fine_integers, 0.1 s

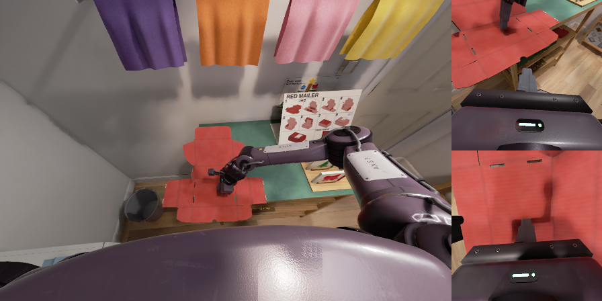R 388 4 863, 2 38 -93, 100 -5 0, 0. L 181 75 881, 63 -58 -52, -68 -73 0, 0. Base. Head -5 56. Camera 120 -7 1588, 56 -5 -83, -9 -100 0
38786,400,86250,-20647,-19644,-4084,0,18077,7460,88084,22961,-9038,12878,0,0,0,0,-855,9773

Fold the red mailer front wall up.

37958,-738,85381,-20696,-19624,-3998,0,18316,7570,88045,22964,-9025,12865,0,-3,13,4,-848,9772
